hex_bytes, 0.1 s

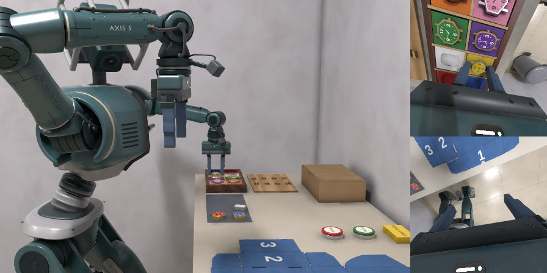R -59 133 823, 0 100 0, -12 0 -99, 110. L 40 403 1614, -1 100 0, -100 -1 -2, 38. Base. Camera 1246, 0 16 99, 100 1 0

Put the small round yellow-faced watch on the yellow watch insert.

800800800800800800000800801805800800800848800800800
